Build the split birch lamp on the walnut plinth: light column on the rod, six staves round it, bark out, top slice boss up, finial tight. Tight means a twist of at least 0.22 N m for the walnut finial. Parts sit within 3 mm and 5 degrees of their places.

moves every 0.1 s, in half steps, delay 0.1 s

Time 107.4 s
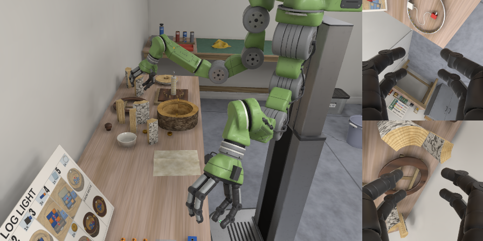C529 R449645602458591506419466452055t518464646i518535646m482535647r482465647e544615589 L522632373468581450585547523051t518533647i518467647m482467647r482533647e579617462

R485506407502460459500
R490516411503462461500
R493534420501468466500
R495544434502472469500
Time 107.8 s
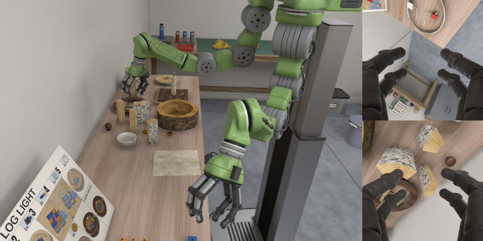C529 R446648582485599501430490430055t518464646i518535646m482535647r482465647e529604582 L522632373468581450585547523051t518533647i518467647m482467647r482533647e579616462

R500540456501480478500
R502526473500488486500
R503512490
hold
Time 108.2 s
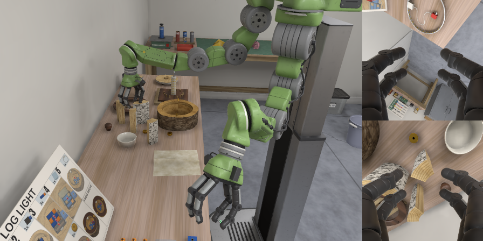C529 R446655573500600501438501421055t518464646i518535646m482535647r482465647e523600579 L522632373468581450585547523051t518533647i518467647m482467647r482533647e579616462

hold
hold
R502500502
hold
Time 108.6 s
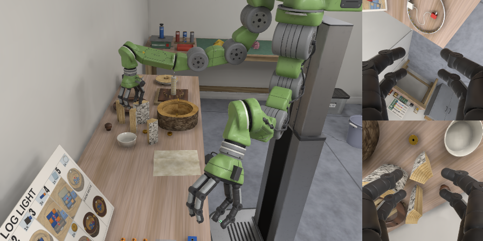C529 R446656573500600500439500421055t518464646i518535646m482535647r482465647e523600579 L522632373468581450585547523051t518533647i518467647m482467647r482533647e579616462

hold
R501500504
hold
hold
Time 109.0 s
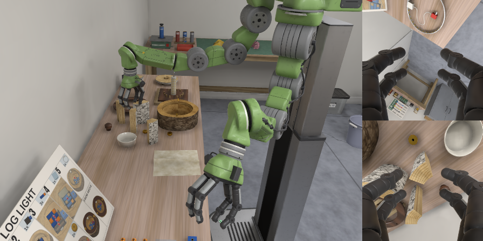C529 R446656573500600500439500421055t518464646i518535646m482535647r482465647e523600579 L522632373468581450585547523051t518533647i518467647m482467647r482533647e579616462

hold
R502514502498498500500
R502528502
R502538502
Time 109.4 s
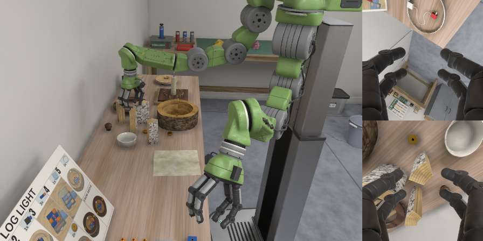C529 R446659573500600500439500420055t518464646i518535646m482535647r482465647e523601579 L522632373468581450585547523051t518533647i518467647m482467647r482533647e579616462

R502542502
R504538501
R504528501500500502500
R502514502
